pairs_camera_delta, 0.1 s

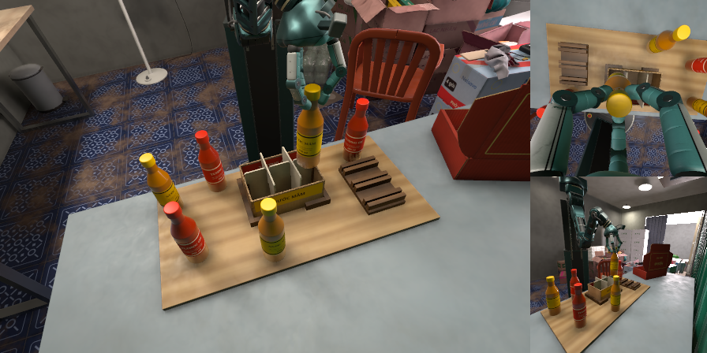R 85 -143 506, 16 83 53, -97 4 23, 19, tips 0 -18 151, 15 9 152, -16 9 151. Base. Camera 1398, -8 -66 -75

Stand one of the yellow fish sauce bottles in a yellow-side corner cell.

position x=+2 y=+5 z=+7 grip=-15 thumb thumb_x=+0 thumb_y=+21 thumb_z=-12 index index_x=-29 index_y=-16 index_z=-21 middle middle_x=+29 middle_y=-14 middle_z=-19 | base forward=+0 left=+0 turn_left=+0.0
